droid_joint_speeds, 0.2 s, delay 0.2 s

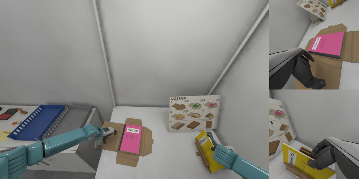R joints -12 59 -27 111 0 -81 145, 313 -478 1007, 38 -3 -93, -4 -100 2, 16, tips 15 32 125, 21 63 125, 4 62 125. L joints 35 38 -76 79 47 -29 4, 412 181 915, -5 5 -100, -73 68 7, 47, tips 16 -4 123, 15 -89 124, 6 -43 74. Torso joints 569. Base. Camera 100 1 1637, 77 1 -64, 1 -100 0

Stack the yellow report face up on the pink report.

[0.00, 0.00, 0.00, 0.00, 0.00, 0.00, 0.00, 0.99, 0.000, 0.015, 0.000, 0.000, -0.013, 0.000, 0.000, -0.016, 0.000, 0.00, 0.00, 0.00, 0.00, 0.00, 0.00, 0.00, 0.50, 0.000, 0.000, 0.000, 0.000, 0.000, 0.000, 0.000, 0.000, 0.000, 0.000, 0.000, 0.000, 0.00]
